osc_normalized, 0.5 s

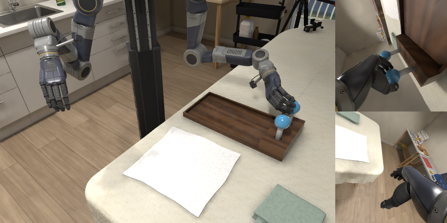R 346 -347 235, 0 0 -100, 100 6 0, 86, tips 15 -4 124, 21 96 126, 4 98 125, -12 98 122, -28 98 106. L 499 441 132, 75 54 -39, -58 81 0, 46, tips 15 -16 125, 21 -77 126, 4 -77 126, -12 -69 122, -27 -71 110. Base. Camera 1160 -173 717, -78 17 -60, 25 97 -5

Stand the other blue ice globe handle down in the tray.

[0.102, 0.259, -0.164, 0.005, -0.001, 0.530, -0.21, 0.004, 0.097, -0.001, -0.001, -0.056, 0.001, 0.000, -0.058, 0.000, 0.000, -0.077, 0.000, 0.005, -0.071, 0.013, -0.160, -0.119, 0.085, 0.000, 0.000, 0.000, -0.28, 0.000, 0.068, 0.001, 0.001, -0.060, 0.001, -0.001, -0.055, 0.000, 0.000, -0.093, 0.000, 0.005, -0.078, 0.000, 0.000, 0.000, 0.000]
